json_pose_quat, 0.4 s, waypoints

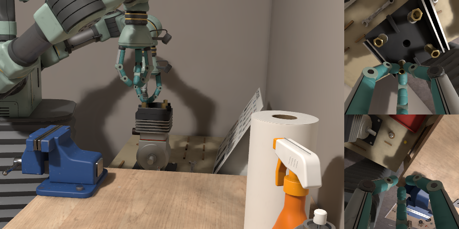R 400 -216 349, 0 0 -100, -25 -97 0, 16, tips 0 -16 147, 14 9 147, -14 8 146. L 460 64 249, 0 0 -100, -31 -95 0, 7, tips 0 12 144, 8 -7 143, -10 -4 144. Base. Camera 314 -1334 494, 16 97 -21, 99 -16 3
{"right": {"position": [0.400, -0.216, 0.349], "rotation": [0.001, -0.992, 0.128, 0.002], "gripper": 0.016, "thumb": [0.000, -0.016, 0.147], "index": [0.014, 0.009, 0.147], "middle": [-0.014, 0.008, 0.146]}, "left": {"position": [0.460, 0.064, 0.249], "rotation": [0.002, -0.988, 0.156, -0.001], "gripper": 0.007, "thumb": [0.000, 0.012, 0.144], "index": [0.008, -0.007, 0.143], "middle": [-0.010, -0.004, 0.144]}, "base": [0.000, 0.000, 0.000]}

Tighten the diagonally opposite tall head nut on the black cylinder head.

{"right": {"position": [0.399, -0.216, 0.349]}, "left": {"rotation": [0.003, -0.973, 0.231, 0.000], "gripper": 0.023, "thumb": [-0.001, -0.011, 0.129], "index": [-0.012, 0.021, 0.120], "middle": [0.024, 0.001, 0.120]}}
